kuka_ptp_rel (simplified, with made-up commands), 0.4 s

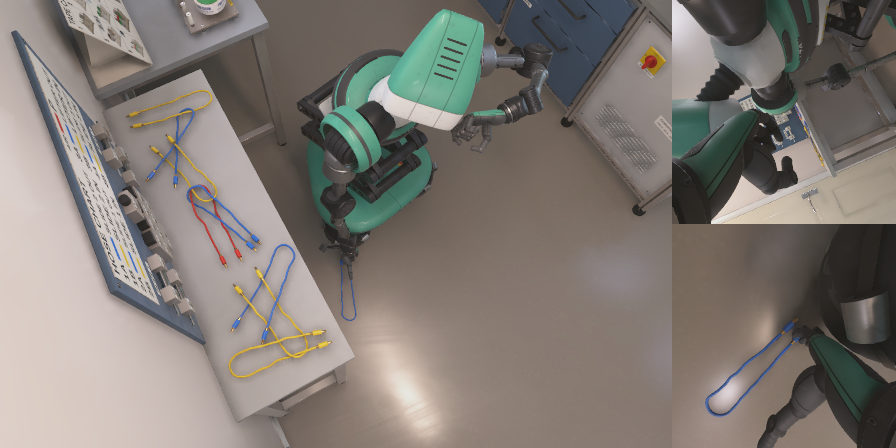R joints 33 16 -87 23 -34 -12 -30, 266 -306 70, 68 -33 -66, -56 35 -75, 96, tips 15 -36 106, 23 130 107, 2 130 109, -12 131 104, -30 124 84. L joints 78 62 -28 137 -37 58 60, 385 17 910, 35 -89 -30, 93 37 0, 14, tips 18 -26 106, 17 -68 108, 6 -43 74, -10 -40 66, -21 -39 60. Torso joints 22. Base. Camera 732 -708 2209, -29 22 -93, 64 77 -2

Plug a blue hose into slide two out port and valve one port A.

R: PTP_REL {A1 -0.15, A2 -4.03, A3 2.44, A4 -7.38, A5 -14.00, A6 2.44, A7 11.68}
R: SET_index({index_x -1.5, index_y -0.7, index_z -1.2})
R: SET_middle({middle_x 1.7, middle_y 0.5, middle_z -1.2})
L: PTP_REL {A1 0.11, A2 -0.09, A3 -0.11, A4 -0.05, A5 -0.09, A6 0.00, A7 0.07}
L: GRIP(14.2)
